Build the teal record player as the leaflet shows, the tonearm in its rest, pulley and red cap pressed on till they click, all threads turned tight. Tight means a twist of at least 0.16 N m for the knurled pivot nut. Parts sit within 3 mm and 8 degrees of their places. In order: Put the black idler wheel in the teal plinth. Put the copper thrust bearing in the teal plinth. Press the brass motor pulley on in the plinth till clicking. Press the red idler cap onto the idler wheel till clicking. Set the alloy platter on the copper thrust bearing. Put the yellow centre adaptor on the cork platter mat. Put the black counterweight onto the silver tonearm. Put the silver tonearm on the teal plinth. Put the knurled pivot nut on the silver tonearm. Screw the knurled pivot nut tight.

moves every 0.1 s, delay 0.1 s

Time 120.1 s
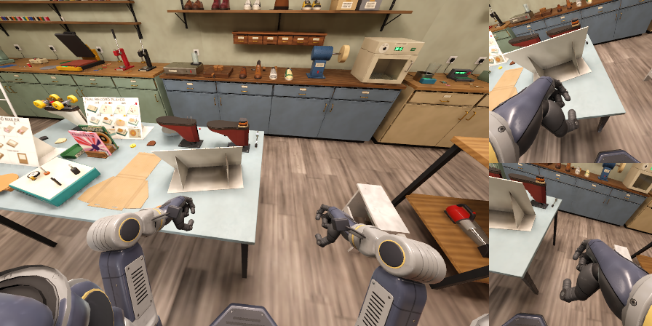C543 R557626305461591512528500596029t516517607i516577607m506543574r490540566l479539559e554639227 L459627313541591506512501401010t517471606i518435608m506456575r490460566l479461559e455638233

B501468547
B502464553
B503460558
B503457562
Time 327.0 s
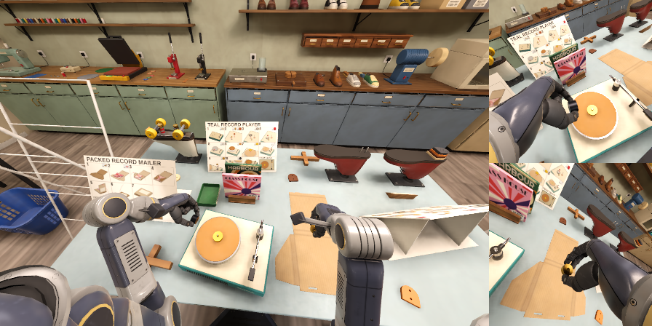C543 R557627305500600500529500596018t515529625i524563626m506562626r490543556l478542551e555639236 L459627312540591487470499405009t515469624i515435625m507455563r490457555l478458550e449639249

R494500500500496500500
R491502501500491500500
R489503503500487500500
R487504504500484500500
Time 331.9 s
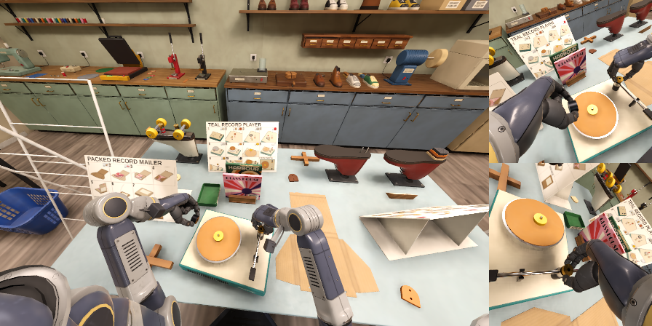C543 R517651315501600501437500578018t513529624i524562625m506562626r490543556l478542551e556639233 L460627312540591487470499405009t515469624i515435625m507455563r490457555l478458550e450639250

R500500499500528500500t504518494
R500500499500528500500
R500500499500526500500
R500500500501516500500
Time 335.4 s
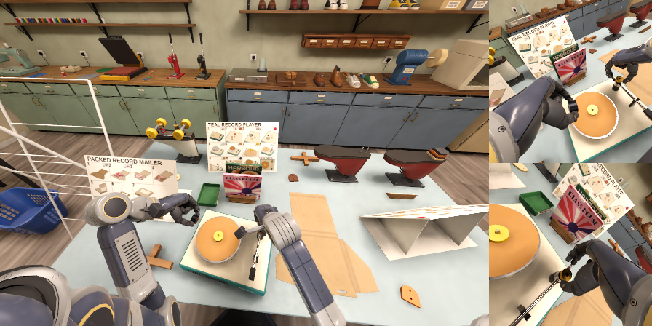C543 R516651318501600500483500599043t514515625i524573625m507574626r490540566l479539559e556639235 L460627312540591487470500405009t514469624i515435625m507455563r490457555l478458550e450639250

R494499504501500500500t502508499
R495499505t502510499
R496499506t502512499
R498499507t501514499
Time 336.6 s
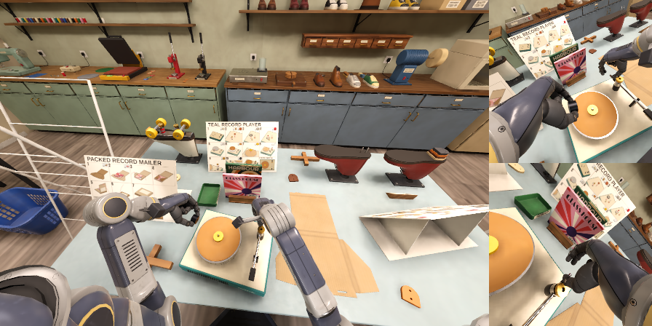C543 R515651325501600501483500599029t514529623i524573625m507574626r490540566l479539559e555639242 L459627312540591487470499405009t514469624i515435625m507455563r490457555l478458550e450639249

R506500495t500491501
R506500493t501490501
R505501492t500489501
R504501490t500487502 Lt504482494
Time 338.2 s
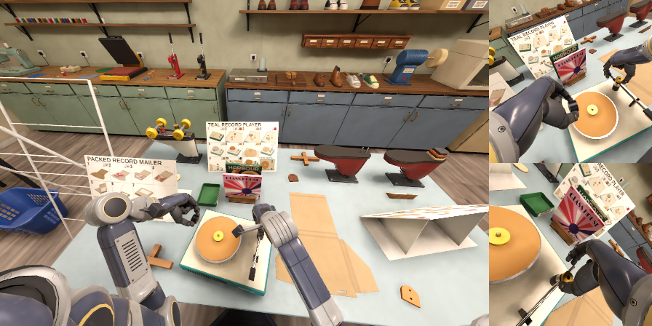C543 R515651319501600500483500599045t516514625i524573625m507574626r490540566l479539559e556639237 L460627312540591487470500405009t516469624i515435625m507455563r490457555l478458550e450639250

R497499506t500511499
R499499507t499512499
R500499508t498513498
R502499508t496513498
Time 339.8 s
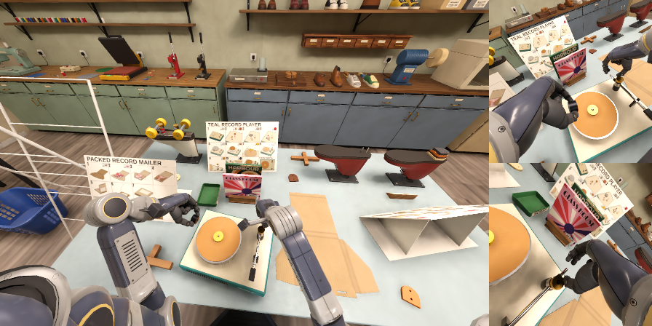C543 R519651323501600501483499599033t511526623i524573625m507574626r490540566l479539559e556639237 L459627312540591487470499405009t514469624i515435625m507455563r490457555l478458550e450638249

R498500490t505489502
R496500492t507491501
R494500494t507496500
R493500495t506500500
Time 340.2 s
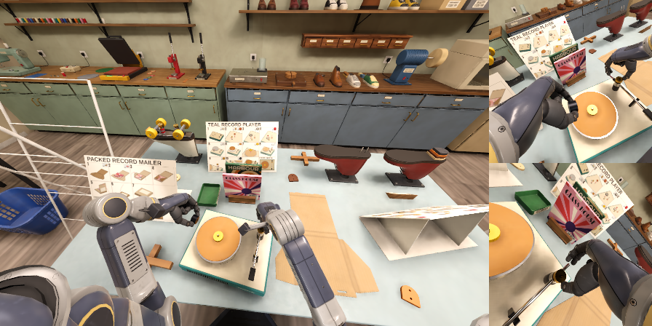C543 R518651320501600501483500599045t513514625i524573625m507574626r490540566l479539559e556639235 L459627312540591487470499405009t514469624i515435625m507455563r490457555l478458550e450639249

R494500497t503503500
R494499498t502505500
R494499499t501507500
R494500501t500508500
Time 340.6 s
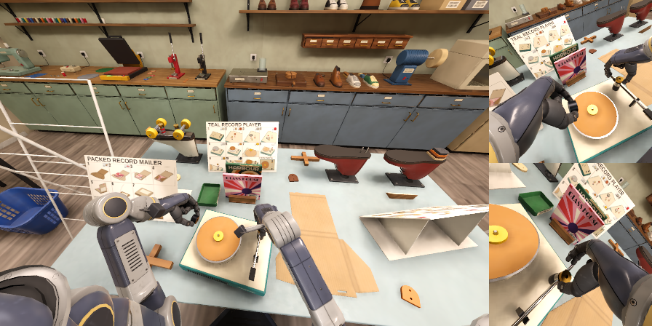C543 R515651319501600501483500599045t518513625i524573625m507574626r490540566l479539559e556639236 L460627312540591487470499405009t514469624i515435625m507455563r490457555l478458550e450639250

R495500503t499508500
R496499504t499509499
R497499506t498510499
R499499507t498511499
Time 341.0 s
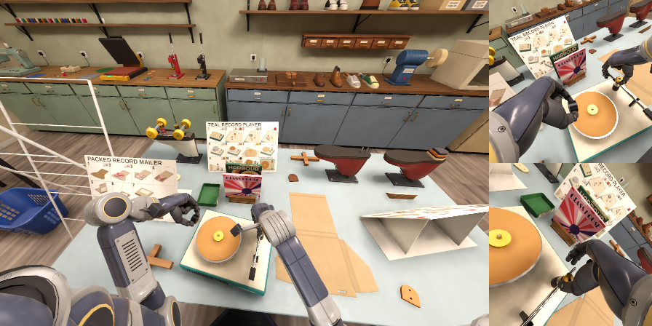C543 R513651320501600500483500599044t518515625i524573625m507574626r490540566l479539559e556639238 L460627312540591487470500405009t514469624i515435625m507455563r490457555l478458550e450639250

R501499508t497511499
R503499508t495511498
R504499507t494509498
R506500506t493505498
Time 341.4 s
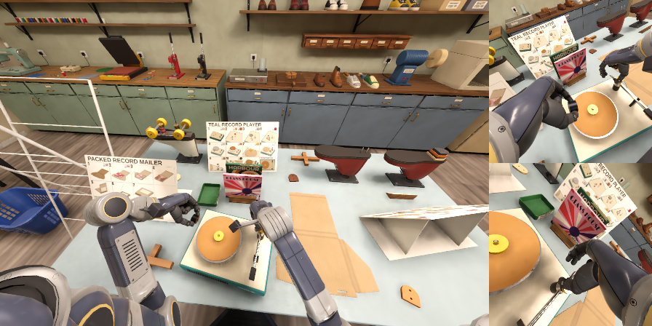C543 R513651323501600500483500599036t520522625i524573625m507574626r490540566l479539559e556639241 L460627312540591487470500405009t514469624i515435625m507455563r490457555l478458550e451639250

R508500505t493501499
R510500503t494498500
R509500500t496496501
R508500497t498494501
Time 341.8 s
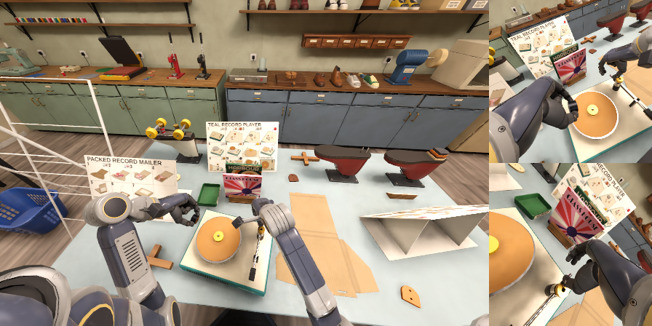C543 R515651325501600501484500599030t513528623i524573625m507574626r490540566l479539559e555639241 L460627312540591487470499405009t514469624i515435625m507455563r490457555l478458550e450639249

R507500495t499493502
R506500494t501492502 Lt502482495
R504500493t502491502
R503500492t502489501
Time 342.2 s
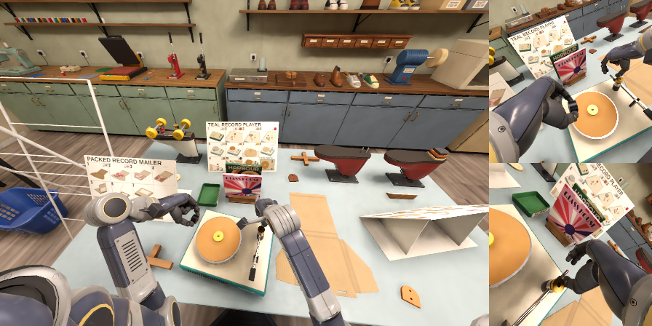C543 R518651324501600501483499599032t511527624i524573625m507574626r490540566l479539559e556639238 L460627312540591487470499405009t514470624i515435625m507455563r490457555l478458550e450639249

R501501491t503489501
R499501490t505489501
R497500491t506491501
R496500492t507493501
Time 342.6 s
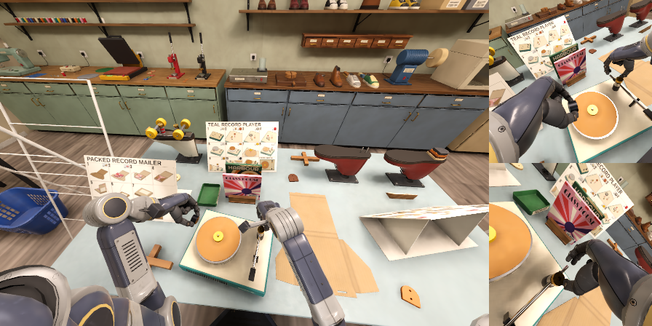C543 R519651321501600501483500599040t510518624i524573625m507574626r490540566l479539559e556639236 L459627312540591487470499405009t514469624i515435625m507455563r490457555l478458550e450639249

R494500493t507497501
R493499495t507500500
R494499497t504504500
Rt502505499
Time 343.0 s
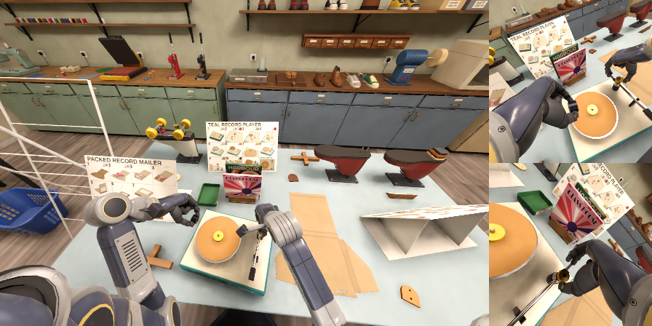C543 R517652319501600501483500599046t517512625i524573625m507574626r490540566l479539559e556639235 L460627312540591487470499405009t514469624i515435625m507455563r490457555l478458550e450639250

Rt501507499
Rt501508499
Rt500509499
R499499500t500510499
R497499500t500511499 Lt503482494
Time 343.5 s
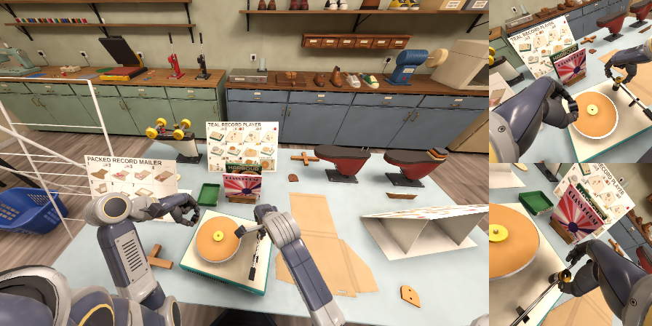C543 R516652319501600500483500599044t517514624i524573625m507574626r490540566l479539559e556639235 L460627312540591487470500405009t514469624i515435625m507455563r490457555l478458550e450639250

R495498501t500512499
R494498503t500513499
R494498505t501513499
R496498506t500514499
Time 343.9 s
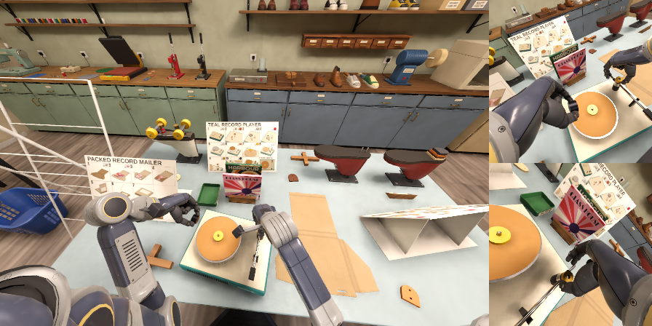C543 R514652319501600500483500599043t516516625i524573625m507574626r490540566l479539559e556639237 L459627312540591487470500405009t515469624i515435625m507455563r490457555l478458550e450639250

R497499508t499514498
R499499508t497513498
R502499508t496511498
R504499507t495506499
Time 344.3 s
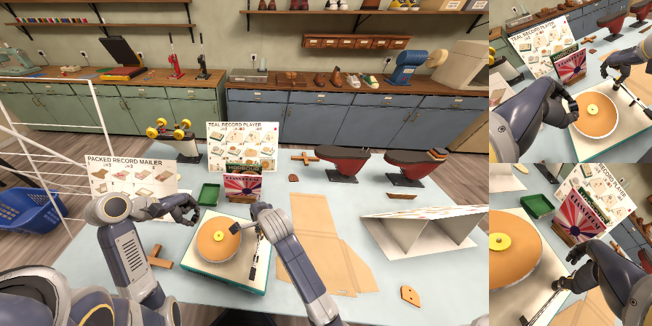C543 R513652322501600500483500599032t519526624i524573625m507574626r490540566l479539559e556639240 L460627312540591487470500405009t515469624i515435625m507455563r490457555l478458550e451639250

R505499506t494502500
R506500505t494497500
R506500504t498493501
R507500502t499492501
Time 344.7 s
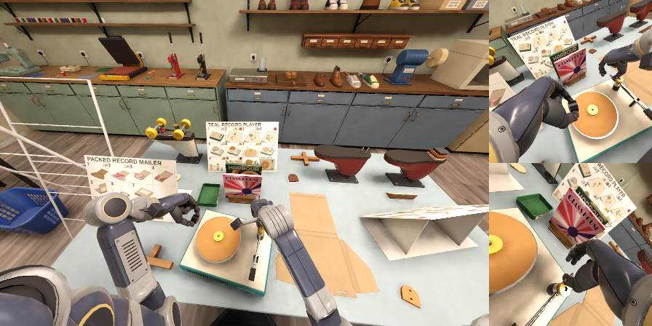C543 R514651325501600501483500599028t514530623i524573625m507574626r490540566l479539559e555639241 L460627312540591487470499405009t515469624i515435625m507455563r490457555l478458550e450639249

R509500500t500491501
R509500497t499490501
R508500494t498489501
R506500492t498488501
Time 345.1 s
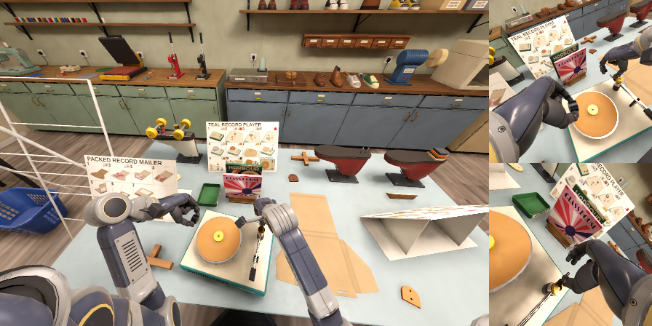C543 R517651325501600501484499599031t515527623i524573625m507574626r490540566l479539559e556639240 L460627312540591487470499405009t515469624i515435625m507455563r490457555l478458550e451639249

R504500490t498487501
R502501489t500486501
R500501489t502486502
R498501490t504488501
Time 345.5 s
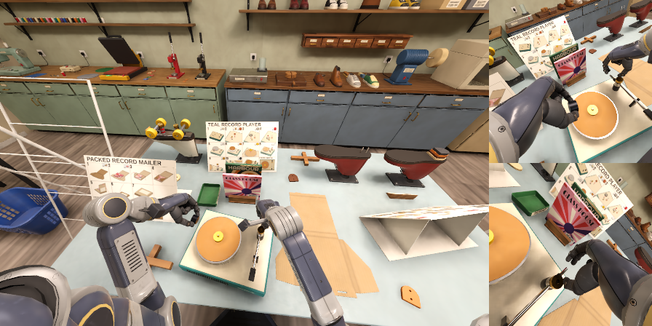C543 R519651322501600501484499599038t510521624i524573625m507574626r490540566l479539559e556639236 L459627312540591487470499405009t515469624i515435625m507455563r490457555l478458550e450639249

R496500492t506493501
R495500493t506498500
R496500495t504502500
R495500496t503505500
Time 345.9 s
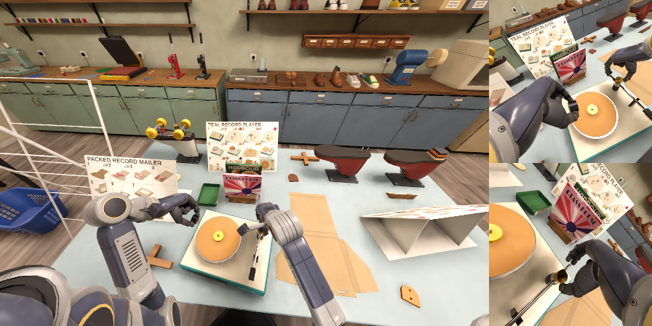C543 R518652320501600501483500599048t515511625i524573625m507574626r490540566l479539559e556639235 L460627312540591487470499405009t515469624i515435625m507455563r490457555l478458550e450639250

R494499497t501506500
R494499499t500507500
R494499501t500507500
R494500502t500509500
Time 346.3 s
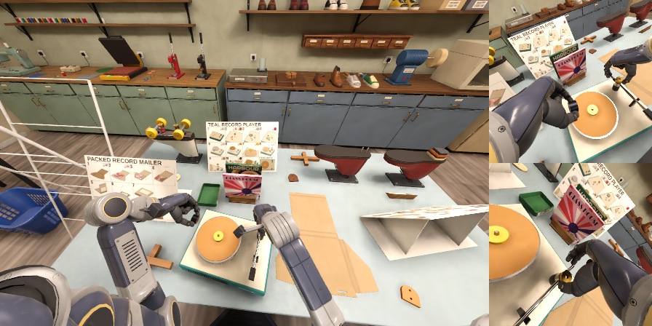C543 R515652319501600500483500599045t516513625i524573625m507574626r490540566l479539559e556639236 L460627312540591487470499405009t515469624i515435625m507455563r490457555l478458550e450639250

R495500504t501510500
R496499506t501511499
R498499507t500512499
R500500508t499513498 Lt500482494
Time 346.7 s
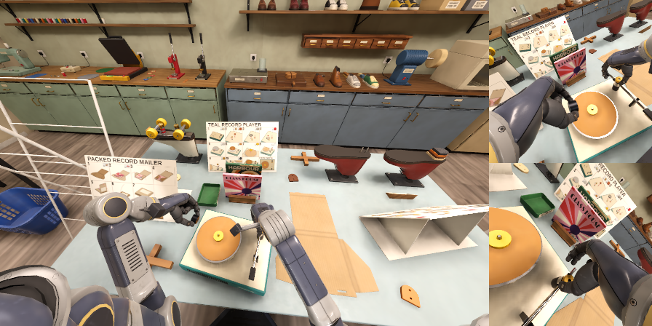C543 R513652320501600500483500599044t517514625i524573625m507574626r490540566l479539559e556639239 L460627312540591487470500405009t515469624i515435625m507455563r490457555l478458550e450639250

R502499508t497513498
R505499508t495511498
R506499507t494506499
R508500505t493502499
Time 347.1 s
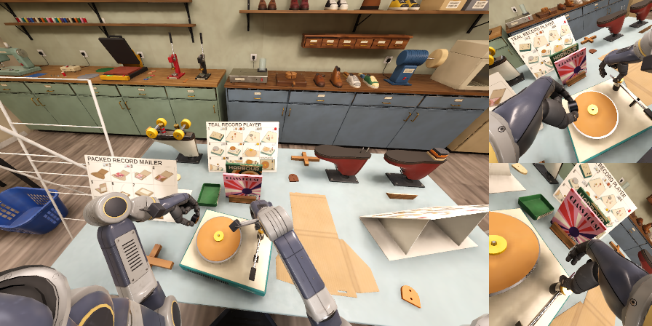C543 R513651324501600501483500599030t518528623i524573625m507574626r490540566l479539559e555639241 L460627312540591487470499405009t514469624i515435625m507455563r490457555l478458550e451639250

R508500502t496497500
R508500500t500493501
R508500498t501491502 Lt503482494
R507500495t501490502
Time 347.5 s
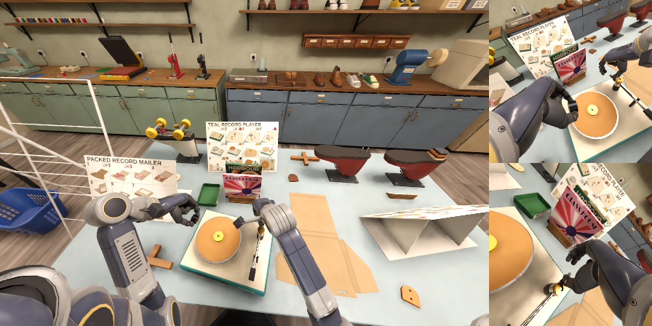C543 R516652325501600501483499599030t514529623i524573625m507574626r490540566l479539559e555639241 L460627312540591487470499405009t514469624i515435625m507455563r490457555l478458550e450639249

R506500493t501489502
R505501492t501488502
R503501490t501486502
R501501489t501485501
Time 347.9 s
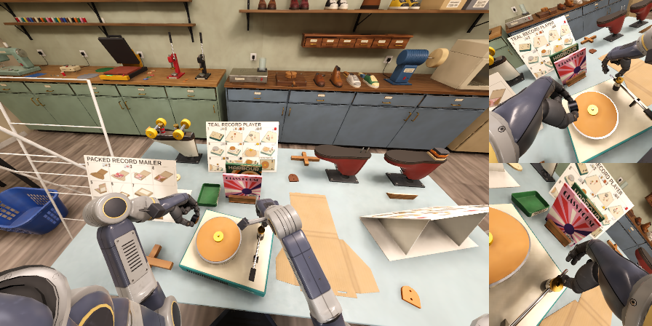C543 R519651324501600501484499599031t514527624i524573625m507574626r490540566l479539559e556639237 L460627312540591487470499405009t514469624i515435625m507455563r490457555l478458550e450638249

R498501489t503484501
R496501490
R495500492t506492500
R494500494t505498500
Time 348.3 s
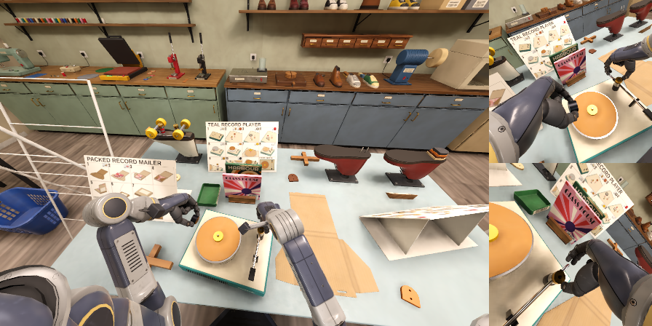C543 R518652320501600501483500599047t514512625i524573625m507574626r490540566l479539559e556639235 L459627312540591487470500405009t514469624i515435625m507455563r490457555l478458550e450639249

R494500496t501506500
R494499497t499509500
R494499498t498510500
R494499500t499510499
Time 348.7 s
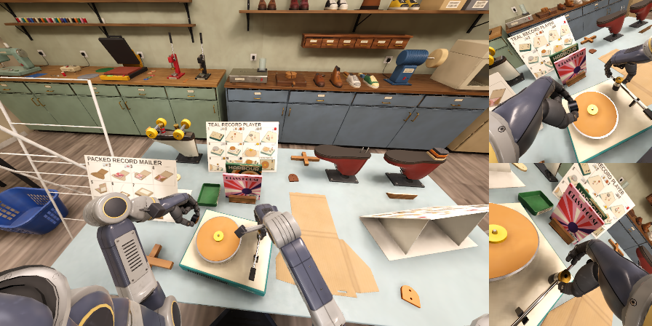C543 R516652319501600500483500599046t516513625i524573625m507574626r490540566l479539559e556639235 L460627312540591487470499405009t514469624i515435625m507455563r490457555l478458550e450639250

R494499502t500510499
R495500505t501511499
R496499506t501512499
R497499508t501514499
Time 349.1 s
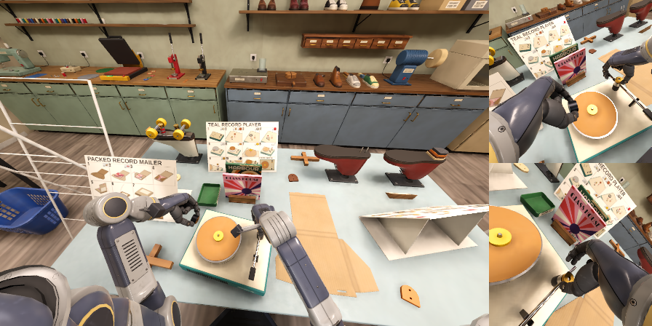C543 R514652320501600500483500599045t514514625i524573625m507574626r490540566l479539559e556639238 L460627312540591487470500405009t514469624i515435625m507455563r490457555l478458550e450639250

R499499509t500515498
R502499509t498515498
R504499508t496511498
R506500506t494505499
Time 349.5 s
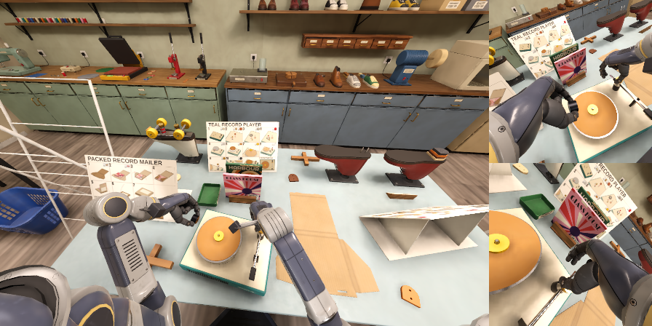C543 R513652323501600500483500599031t519527624i524573625m507574626r490540566l479539559e556639241 L460627312540591487470499405009t514469624i515435625m507455563r490457555l478458550e451639250

R507500504t495500500
R507499503t499493501
R507499501t500490501
R508500499t500489501
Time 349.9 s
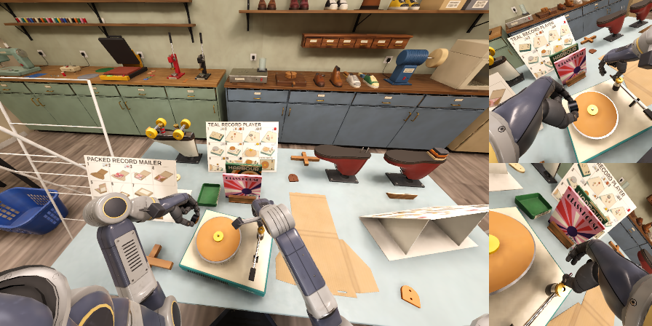C543 R515652325501600501483500599029t514530623i524573625m507574626r490540566l479539559e555639241 L460627312540591487470499405009t514469624i515435625m507455563r490457555l478458550e450639249

R508501496t500489501
R507501493t499489501
R506501491t499487502
R504501490t499485502
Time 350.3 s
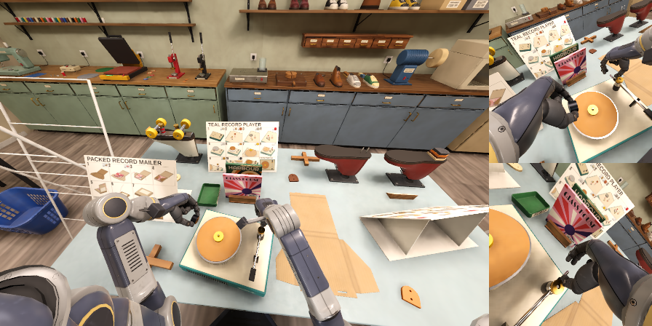C543 R518651324501600501484499599031t515527623i524573625m507574626r490540566l479539559e556639238 L460627312540591487470499405009t514469624i515435625m507455563r490457555l478458550e450638249

R501501489t500484502
R498501489t502485501
R497501490t504489501
R496500492t506495501
